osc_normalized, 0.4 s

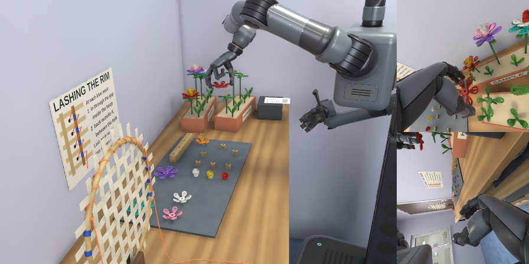R 218 -57 941, -34 83 44, 64 55 -53, 50, tips 17 13 124, 27 79 125, 6 80 125, -16 80 121. L 580 43 1070, -5 3 -100, -83 -56 2, 74, tips 17 -3 124, 28 -93 125, 6 -93 124, -14 -43 58. Base. Camera -26 1328 1491, 45 -79 -41, -88 -47 -5

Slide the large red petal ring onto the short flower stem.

[0.000, 0.000, 0.000, 0.000, 0.000, 0.000, -0.05, 0.000, 0.000, 0.000, 0.000, 0.000, 0.000, 0.000, 0.000, 0.000, 0.000, 0.000, 0.000, -0.032, -0.224, -0.060, -0.028, -0.060, 0.028, -0.24, 0.000, 0.000, 0.000, 0.000, 0.000, 0.000, 0.000, 0.000, 0.000, 0.000, 0.000, 0.000, 0.000, 0.000, 0.000]
